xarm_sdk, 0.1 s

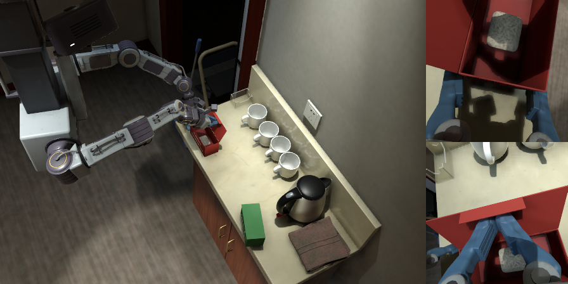R 601 17 122, 73 17 -67, 23 -97 0, 0. L 543 77 39, 18 -62 -76, -97 -24 -3, 67. Base. Camera 266 -1086 1658, 17 54 -82, 97 -22 5
right.set_servo_cartesian([601.0, 16.7, 122.1, 179.9, -48.2, 13.3])
right.set_gripper_position(0)
left.set_servo_cartesian([543.3, 77.3, 38.8, -177.5, -40.2, -77.7])
left.set_gripper_position(789)
base.move(0.0, 0.0, 0.0)

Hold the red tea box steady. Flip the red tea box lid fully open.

right.set_servo_cartesian([602.0, 16.4, 121.1, 179.9, -48.2, 13.3])
left.set_servo_cartesian([542.5, 77.4, 37.8, -177.4, -40.1, -78.0])
left.set_gripper_position(723)
